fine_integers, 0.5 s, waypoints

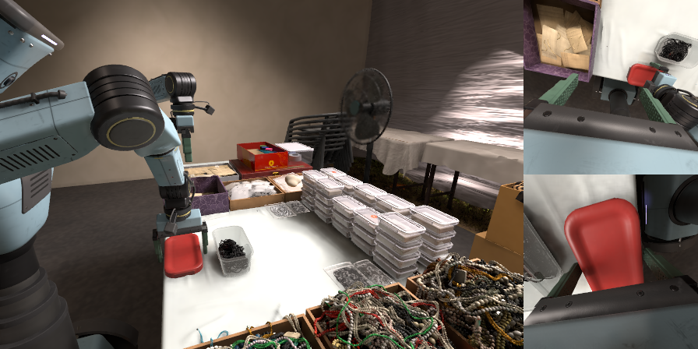R 386 -2 15, 0 6 -100, -100 1 0, 110. L 429 175 257, 0 0 -100, 0 -100 0, 110. Camera 396 -669 449, 30 90 -31, 95 -32 -1
38590,-195,1486,-21831,21996,631,10998,42943,17517,25686,-31414,-4,8,11000

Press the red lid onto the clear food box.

38582,-196,1490,-21836,21994,628,8708,42945,17520,25676,-31414,-4,9,11000
